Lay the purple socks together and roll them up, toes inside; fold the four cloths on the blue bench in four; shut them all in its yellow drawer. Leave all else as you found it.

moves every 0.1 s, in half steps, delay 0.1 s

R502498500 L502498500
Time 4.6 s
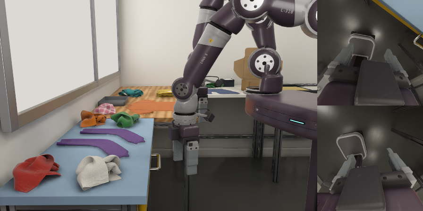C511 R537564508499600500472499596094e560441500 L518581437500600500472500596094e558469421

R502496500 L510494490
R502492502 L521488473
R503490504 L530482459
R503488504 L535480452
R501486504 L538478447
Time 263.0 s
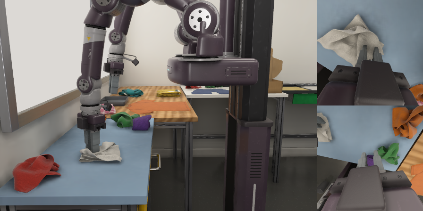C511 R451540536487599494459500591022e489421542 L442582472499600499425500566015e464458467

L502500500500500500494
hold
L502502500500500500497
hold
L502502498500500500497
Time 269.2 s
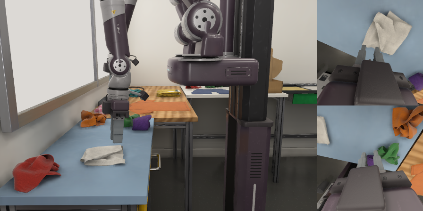C511 R451540536487599494459500591022e489421542 L467565450492600498469500595026e475439452

L510482498500522502500
L506486500500514502500
L504492500500508500500
hold
hold
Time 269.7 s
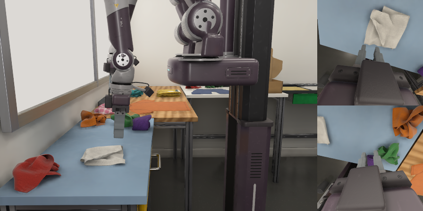C511 R451540536487599494459500591022e489421542 L468562450490600499484500599026e478435450

hold
Re490496500 L496504504500492500494
L488512510500484498500
L482518514500478498500
L478520516500474498500
L476520518502472496500
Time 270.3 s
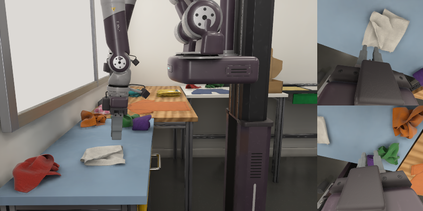C511 R450540536487599494459500591022e488421542 L465565452492600498471500596020e474439454

L476520518502472496500
L476520516502472496500
L476522516502472496500
L476524518500472498500
L478526516500472498500
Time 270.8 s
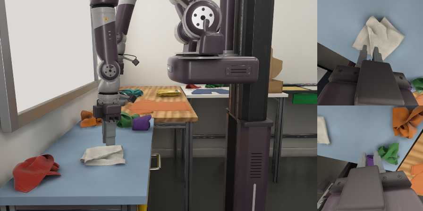C511 R451540536487599494459500591022e488420542 L458571457497600497447501585020e466446458

L482530514500474496500
L486532512500478498500
L492532508500486500500
L496526504
L500514502
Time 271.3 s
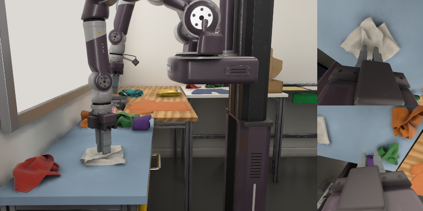C511 R450540536487599494459500591022e488420542 L454580460500600497432503573020e460453461

hold
hold
hold
hold
hold
L502502500
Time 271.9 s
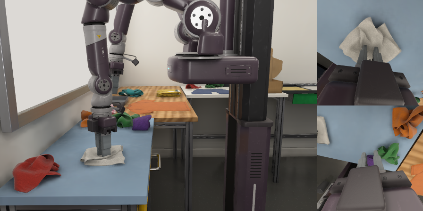C511 R451540536487599494459500591022e488420542 L454581461500600497432502573020e460455461

L502504500
L502504500
hold
hold
hold
L502500500
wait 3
L502502500500500500494
